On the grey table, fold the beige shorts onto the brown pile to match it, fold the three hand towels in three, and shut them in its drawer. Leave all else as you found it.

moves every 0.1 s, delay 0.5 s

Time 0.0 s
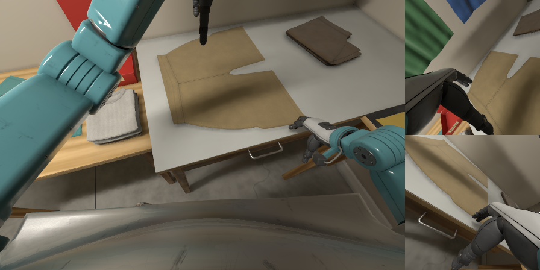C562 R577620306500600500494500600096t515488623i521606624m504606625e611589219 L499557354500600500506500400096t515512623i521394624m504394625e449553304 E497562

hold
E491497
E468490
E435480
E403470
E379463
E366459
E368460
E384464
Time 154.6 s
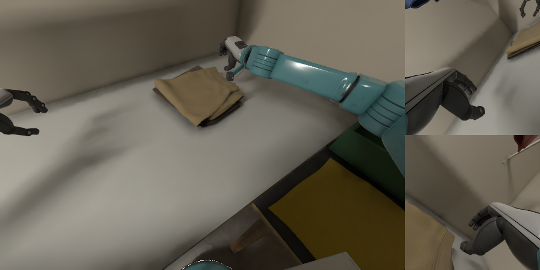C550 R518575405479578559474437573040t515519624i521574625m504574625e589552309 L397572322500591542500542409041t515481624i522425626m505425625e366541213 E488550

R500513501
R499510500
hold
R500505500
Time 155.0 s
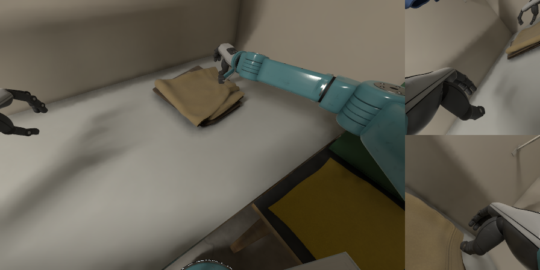C550 R515583409480579558474439575040t515519624i521574625m504574625e582555311 L397572322500591542500542409041t515481624i522425626m505425625e366541213 E488550

Rt501496500
Rt501496501
Rt501495501
Rt501494501
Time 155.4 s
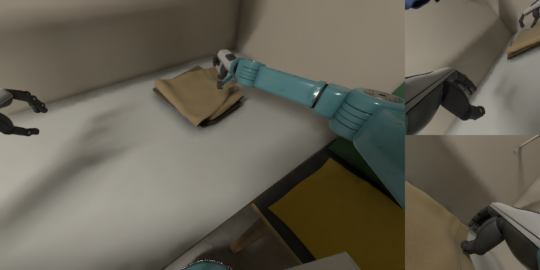C550 R515587410479579558474438574037t514522624i521574625m504574625e581558311 L396572322500591542500542409041t515481624i522425626m505425625e366541214 E488550

R498504503t502493501
R496504504
R494504505t502493501
R492504506t502493501
R490505507t502493501
R488505507t503493501
R487505507
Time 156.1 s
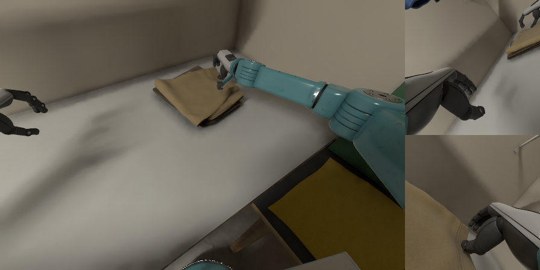C550 R514587410480579558474439575038t514521624i521574625m504574625e580558312 L396572322500591542500542409041t515481624i522425626m505425625e366541214 E488550

R487505507
R487505507t504494501
R486506507
R486506506t505495501
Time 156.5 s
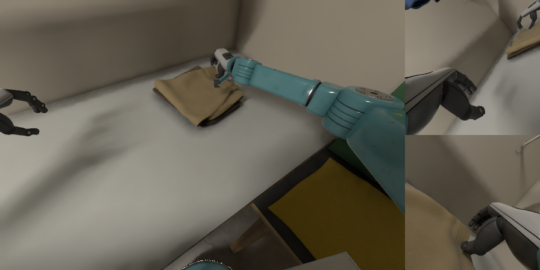C550 R511586413480579558474439575040t514520624i521574625m504574625e576557313 L396572322500591542500542409041t515481624i522425626m505425625e366541214 E488550

R487506505
R489506505
R490506504t506495500
R492506503
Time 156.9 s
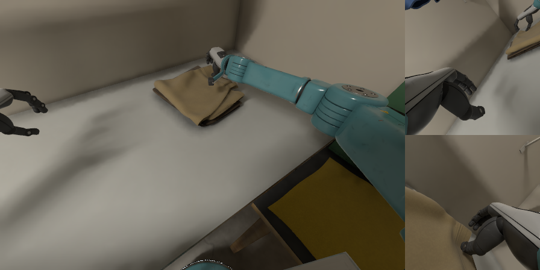C550 R507586415480579558474439575041t513519624i521574625m504574625e569557314 L396572322500591542500542409041t515481624i522425626m505425625e366541214 E488550

R494506503
R495505502t506494501
Rt506494501
hold
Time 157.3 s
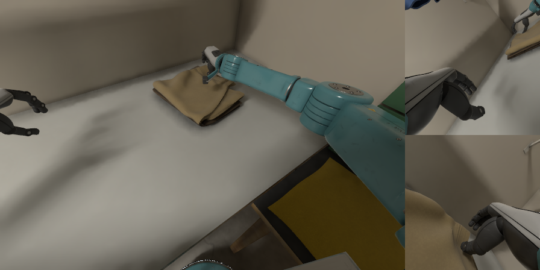C550 R502586417480579558474439575040t513519624i521574625m504574625e564556315 L396572322500591542500542409041t515481624i522425626m505425625e366541214 E488550

Rt507494501
L500501502
L504500505
L508500508501501500500
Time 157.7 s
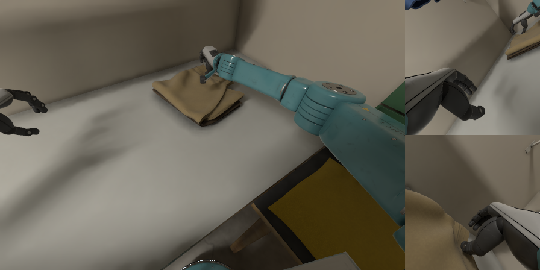C550 R501586418480579558474439575040t515519624i521574625m504574625e562556315 L396572322500591542500542409041t515481624i522425626m505425625e366541214 E488550

L512500512
L516500516501501500500
L520500520501501500500
Rt505494502 L522500522502502500500
L522499523502502499500
L523499523502502499500
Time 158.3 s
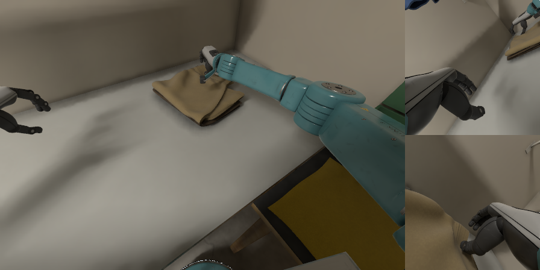C550 R501586418480579558474439575040t516520624i521574625m504574625e562556315 L399572325500590543499543410041t515481624i522425626m505425625e366542218 E488550

Rt505493501 L523500523502501500500
L523501523502501500500
Rt504493500 L522500524502502500500
L522500524502502500500e511503527
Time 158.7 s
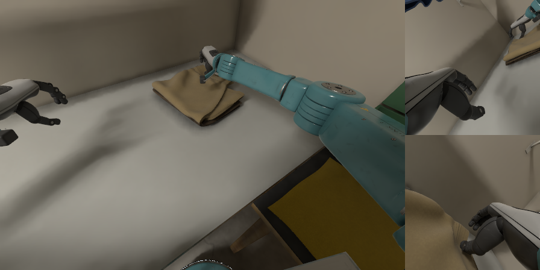C550 R501586418480579558474439575039t516520625i521574625m504574625e562556315 L408572333501589545497545411041t515481624i522425626m505425625e368545230 E488550

L522500523503502500500e512502526
Rt504493500 L521500523503502500500
L521501523502502500500
L521501523502502500500
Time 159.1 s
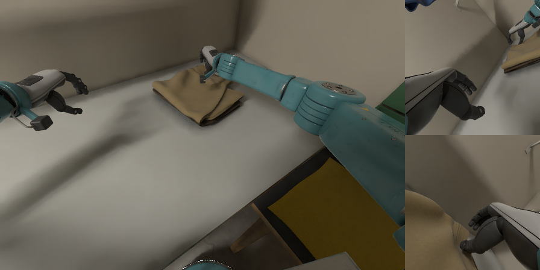C550 R501586418480579558474439575039t516520625i521574625m504574625e562556315 L418571343503588547496547412041t515481624i522425626m505425625e371548242 E488550

L521500523502502499500
Rt504493501 L520500523502501499500
L520501523502501500500
L520501523502502500500
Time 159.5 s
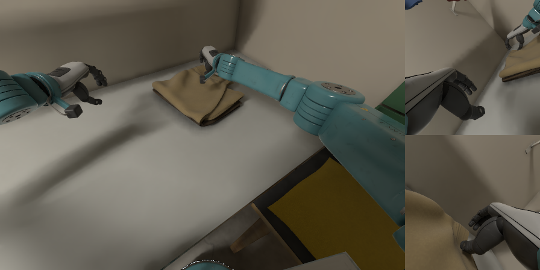C550 R501587418480579558474439575039t516520624i521574625m504574625e562556315 L427571353504587550493550414041t515481624i522425626m505425625e377549253 E488550

L520500523502502500500
Rt504492501 L520500523503502500500e518500519
L520501523503502500500
L519501523
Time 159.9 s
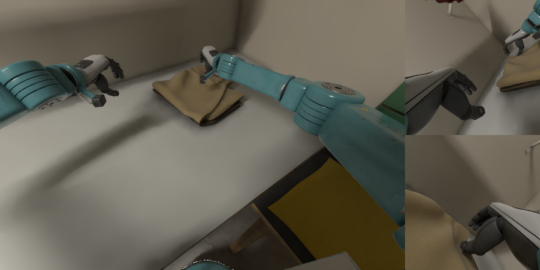C550 R501587418480579558474439575040t515519624i521574625m504574625e562556315 L436571363506585552491552415041t515481624i522425626m505425625e384551263 E488550

Rt503492501 L519501523502501499500
L519501523502502499500
L520504524
L522507527
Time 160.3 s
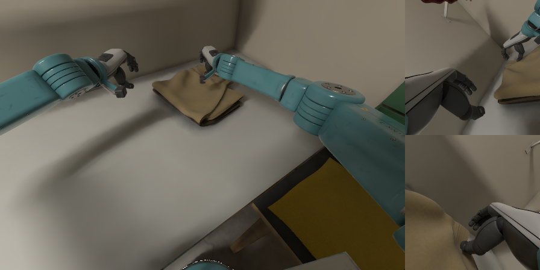C550 R501586418480579558474439575040t515520624i521574625m504574625e562556315 L445571372507583555489555417041t515481624i522425626m505425625e392552272 E488550

L521512527
L518515524
L512518516
L506519508501500500500
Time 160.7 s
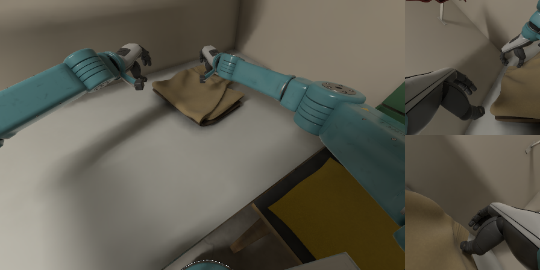C550 R501586418480579558474439575040t515519624i521574625m504574625e562556315 L455571384509582556487557419041t515481624i522425626m505425625e403552279 E488550

L501519503e505508500
L500518502
L500515501
L500513500
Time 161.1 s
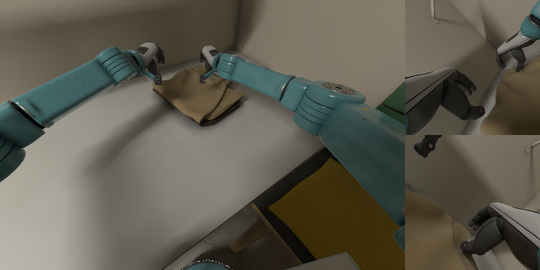C550 R501586418480579558474439575040t515519624i521574625m504574625e562556315 L462576393509582556487557419041t515481624i522425626m505425625e415554285 E488550

hold
Rt504492500 L500503501
hold
hold
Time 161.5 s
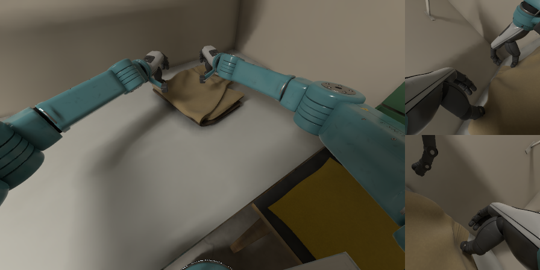C550 R501586418480579558474439574040t515519624i521574625m504574625e562556315 L463584394509582557487558419041t515481624i522425626m505425625e417558285 E488550

L498502500
L496502498
L495502497
L495502497t500502500
L495502498t500503500
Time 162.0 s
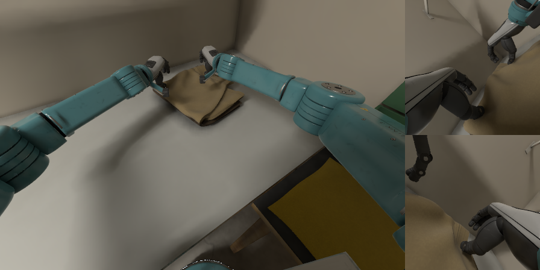C550 R501586418480579558474439574040t515519624i521574625m504574625e562556315 L463586394509582557487558419040t515480624i522425626m505425625e417559285 E488550

Rt504493501 L495502498
L495501497t499504501
L495501497t498505501
hold
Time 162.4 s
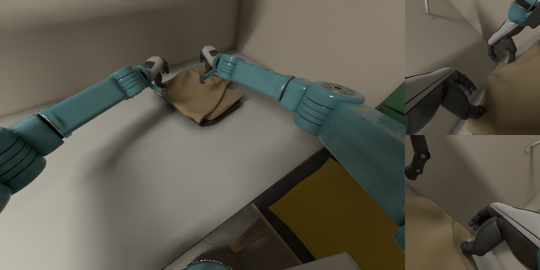C550 R501586418480579558474439574040t515519624i521574625m504574625e562556315 L462586393509582557487558419039t516479624i522425626m505425625e415559284 E488550

Lt498505500
hold
hold
R498499500 L500495501t497505500
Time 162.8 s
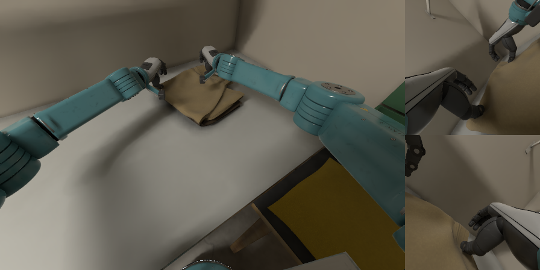C550 R501586418480579558474439574040t515519624i521574625m504574625e562556315 L460586391509582557487558419039t516479624i522425626m505425625e413560283 E488550

R498492500t504493502 L500489501
R499484500 L499482500t498505500
R500479499502500500500t502498501e506488502 L500478499502499500500
R501476497504500501500t498503500 L500476496505498500500t501498500
R503476495507500503500t497506499 L500477493508496500500t501496500
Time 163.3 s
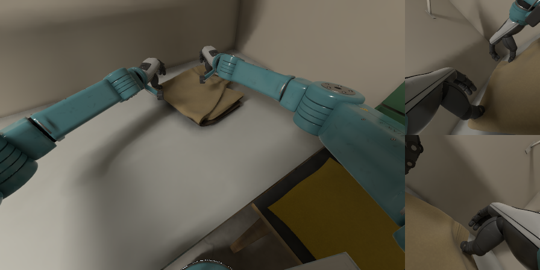C550 R501586418480579558474439575041t516518624i521574625m504574625e562556315 L460585391509582557487557419041t516481624i522425626m505425625e413559282 E488550

R505476491508499503500t497506499 L500477488510495499500e490506494
R507476486508499503500t498504499 L500477483510495499500t501498500e488507492
R508476481509499503500 L499478478510495500500
R509479478509499503500 L499479473510495500500
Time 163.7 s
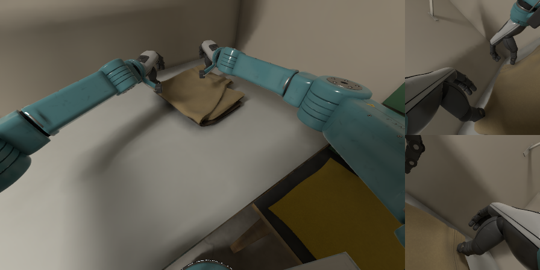C550 R501579417480578559474437573046t519513626i521574625m504574625e565552315 L460578391509581559488559420045t514485624i522425626m505425625e411557282 E488550

R511481474508499503500 L498482468510495499500
R512482471508499503500e530507489 L498484465510496499500
R513485470508499503500e528507488 L498487463510496500500
R513489471507500503500e525507487 L498490464509496500500
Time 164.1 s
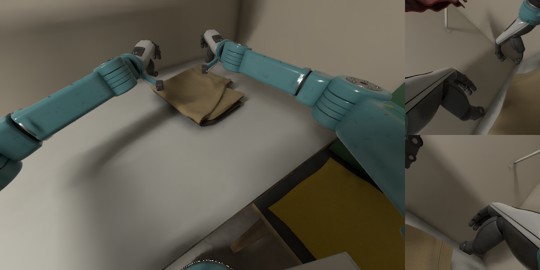C550 R503568413476569568477428565040t516519625i521574625m504574625e575555313 L459567385505572570494570429041t515481624i522425626m505425625e406560279 E488550

R511493474506500502500 L498493468507496500500
R509495477505499502500 L499496472505497500500e493507491
R507497482503499501500 L499499478504498500500e494505493
R506498487502500501500 L499500484503498500500
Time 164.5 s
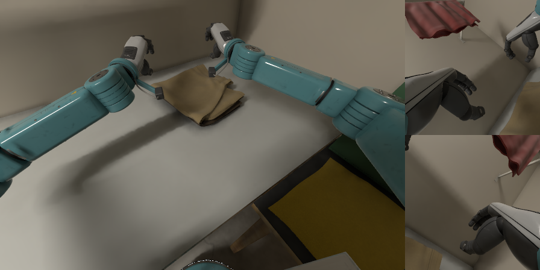C550 R508558400471558576479418554040t515519625i521574625m504574625e588558309 L458558369500559581499581441041t515481624i522425626m505425625e400566273 E488550

R503499493 L500500492
hold
hold
hold
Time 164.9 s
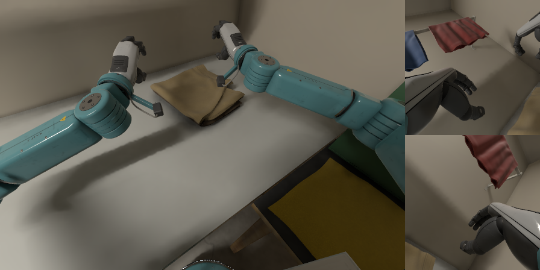C550 R512556390469551580482414548040t515519625i521574625m504574625e596561304 L457555358497552586502586448041t515481624i522425626m505425625e397569268 E488550

hold
hold
R500501501
hold
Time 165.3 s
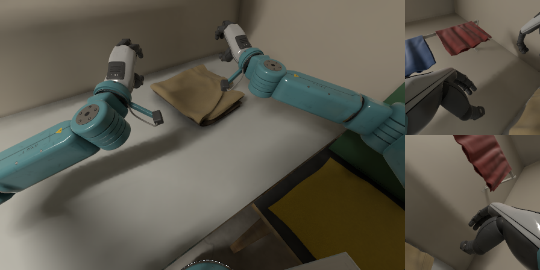C550 R514555388469550581482414547040t515519625i521574625m504574625e597561303 L457555355495550586503587450041t515481624i522425626m505425625e397570268 E488550

hold
L500501500
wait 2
R500498499503499501500t500497500i500503500m500502500 L501497500503500501500t500502500i500498500m500498500
R500495498506499501500 L503494499505499501500
R500493497508499502500m500502500 L504492498507499502500
R499489496510498503500t500499500 L505490498509498503500
R499488496512498503500 L506487498511498503500
R500488496514498503500 L506486498513498503500
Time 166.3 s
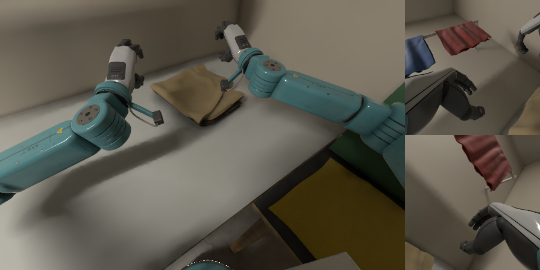C550 R513555388469550581482413547040t515519625i521574625m504575625e597562303 L457555355495550587502587450041t515481624i522425626m505425625e397570267 E488550

R502499501500500500500 L500504501497501499500
L498510502491501498500
L499503500
hold
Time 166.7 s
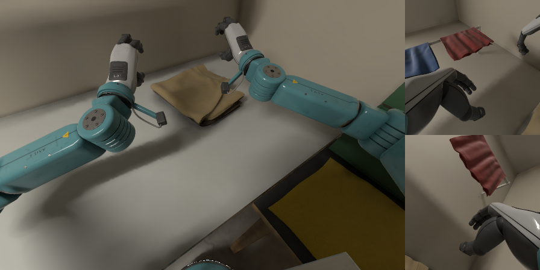C550 R514550387466538586484407534045t515517624i521577625m504577625e597565302 L460550354491537593500593463045t515483624i522423626m505423625e400572269 E488550

hold
R500500500500500500500
Re501495501
hold
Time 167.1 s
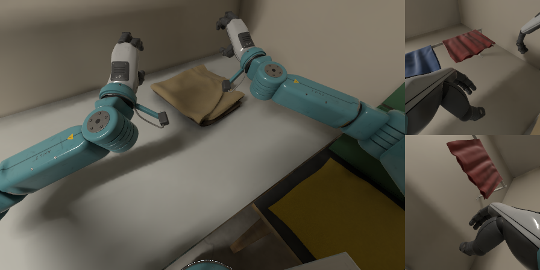C550 R514549387466537586484407534045t515517624i521577625m504577625e597564302 L459551354492540591501592460045t515483624i522423626m505423625e399573268 E488550

Re502493501
hold
hold
hold
hold
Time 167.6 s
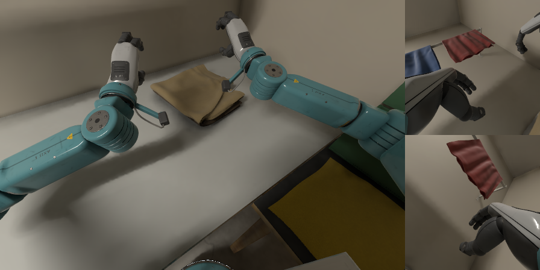C550 R514549387466537586484407534045t515517624i521577625m504577625e597563302 L459551354492540591501592460045t515483624i522423626m505423625e399573268 E488550

E500496
R500500500 E501478
E503449
E506415
E508387
E510371
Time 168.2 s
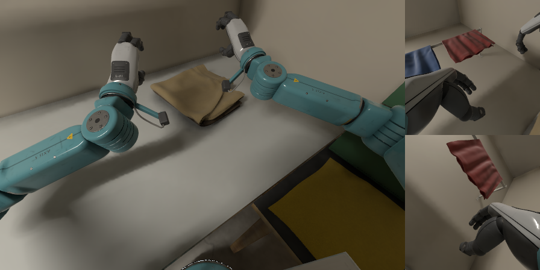C550 R514549387466537586484407534045t515517624i521577625m504577625e598562302 L459551354492540591501592460045t515483624i522423626m505423625e399573268 E488550

E510368
E509380
E507405
E504440
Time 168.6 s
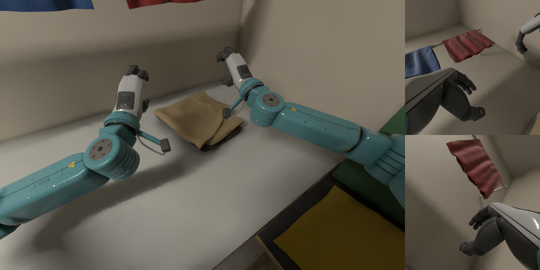C536 R516554385468537587485407534045t515517624i521577625m504577625e599567298 L461556352493540592500592460045t515483624i522423626m505423625e400577268 E489536

hold
hold
hold
hold
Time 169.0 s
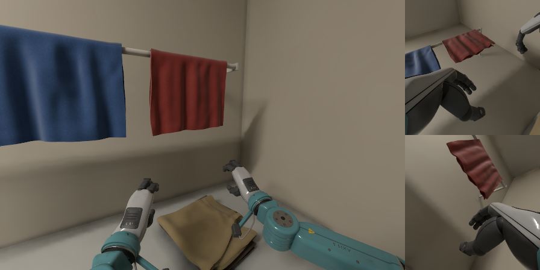C504 R523566383472537588486407535045t515517624i521577625m504577625e602579293 L467568353498540592498592460045t515483624i522423626m505423625e402590271 E491504

hold
hold
E499501
E487510
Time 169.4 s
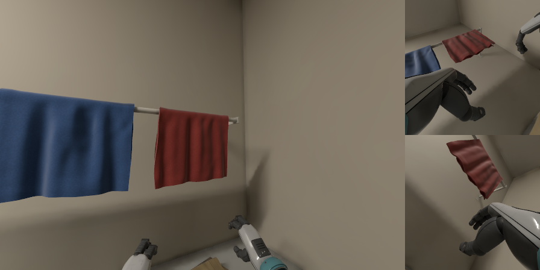C495 R525569384473537589487407535045t515517624i521577625m504577625e603582293 L468571355499540592498592460045t515483624i522423626m505423625e402593274 E492495

E462530
E428555
E398579
E377594
E371599
E380593
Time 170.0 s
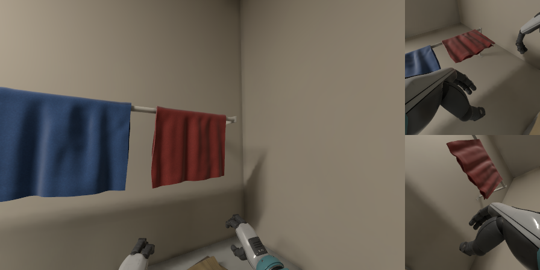C499 R510568385464537586484407534045t515517624i521577625m504577625e596581302 L457569351490540591501592460045t515483624i522423626m505423625e398591264 E487499

E403575
E437549
hold
hold
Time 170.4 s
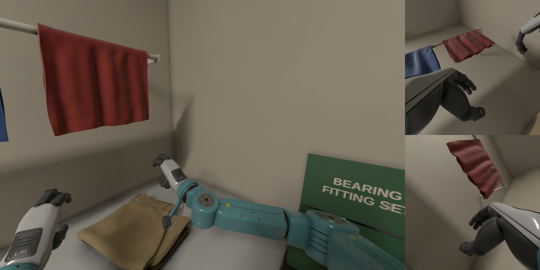C522 R430559368426537556469407521045t515517624i521577625m504577625e546572340 L401561311445540574521592467045t515483624i522423626m505423625e395582207 E456522

hold
hold
hold
hold
